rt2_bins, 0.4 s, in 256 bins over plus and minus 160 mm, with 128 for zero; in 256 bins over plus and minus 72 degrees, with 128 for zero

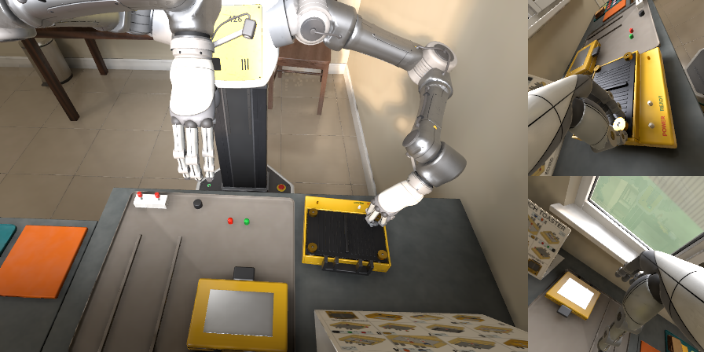R 562 37 442, 0 0 -100, 100 0 0, 104, tips 9 -10 133, 25 112 135, 7 113 135, -11 113 131. L 455 453 66, 1 1 -100, -42 91 0, 17, tips 15 -32 134, 26 -66 136, 7 -65 135, -10 -45 64. Base. Camera 949 151 836, -64 -3 -77, -4 100 0

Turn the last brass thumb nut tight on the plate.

0 128 128 128 128 128 128 0 128 128 128 128 128 128 128 128 128 128 128 128 128 128 129 127 127 57 248 128 130 128 128 126 129 128 128 128 128 128 127 128 128 128
